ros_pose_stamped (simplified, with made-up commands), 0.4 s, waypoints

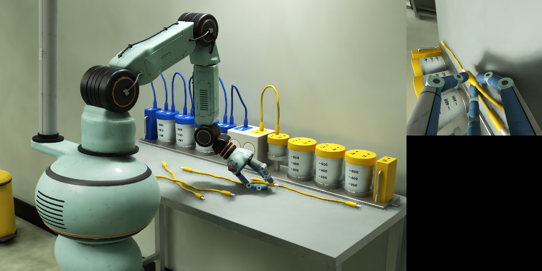R 473 -191 28, 31 -75 -59, 25 66 -71, 15, tips 0 -20 145, 12 6 146, -11 6 145. Base. Camera -986 -1175 676, 73 63 -27, 65 -76 0
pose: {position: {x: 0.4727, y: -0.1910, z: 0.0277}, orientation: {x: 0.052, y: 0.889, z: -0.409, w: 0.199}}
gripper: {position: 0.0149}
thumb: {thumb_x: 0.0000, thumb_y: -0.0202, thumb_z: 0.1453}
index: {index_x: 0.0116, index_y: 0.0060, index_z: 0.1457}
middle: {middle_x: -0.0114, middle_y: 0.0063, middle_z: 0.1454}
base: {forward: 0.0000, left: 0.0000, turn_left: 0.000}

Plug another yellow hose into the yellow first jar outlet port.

pose: {position: {x: 0.4731, y: -0.1902, z: 0.0318}, orientation: {x: 0.085, y: 0.874, z: -0.397, w: 0.268}}
gripper: {position: 0.0099}
thumb: {thumb_x: 0.0000, thumb_y: 0.0056, thumb_z: 0.1327}
index: {index_x: -0.0187, index_y: -0.0102, index_z: 0.1218}
middle: {middle_x: 0.0187, middle_y: -0.0102, middle_z: 0.1223}
